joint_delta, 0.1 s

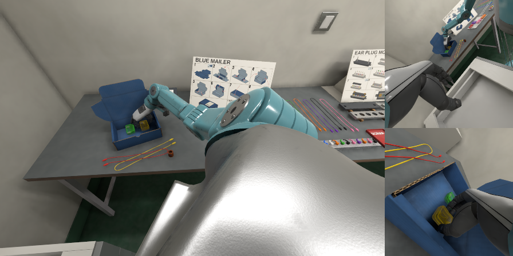R joints 36 35 7 52 60 -67 -85, 547 -498 823, 20 -18 -96, 68 73 0, 36, tips 15 21 124, 21 72 125, 4 72 125. L joints 66 49 -36 100 96 -92 -32, 467 229 1097, -2 0 -100, -24 97 1, 52, tips 15 -13 125, 21 -80 125, 4 -80 125. Torso joints 340. Base. Head -67 47. Camera 88 -74 1397, 27 -63 -73, -92 -39 0

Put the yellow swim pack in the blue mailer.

R499500500500499500501503t500498500i500502500m500502500 L500500500500500500500501t500500500i500501500m500500500
